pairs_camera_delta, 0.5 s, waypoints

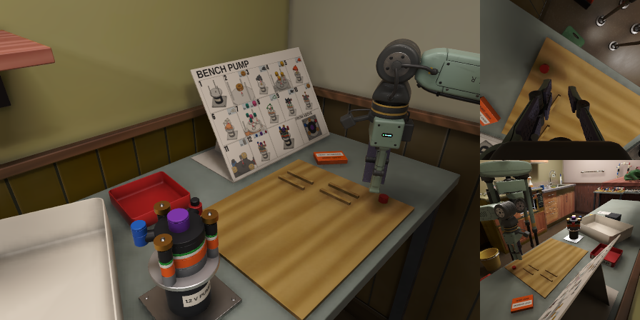R 285 42 699, 2 88 47, -30 45 -84, 30. Base. Camera 1237, -2 -88 -47

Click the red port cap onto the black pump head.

position x=+40 y=+6 z=+31 rotation rx=+0.3 ry=+0.1 rz=-0.3
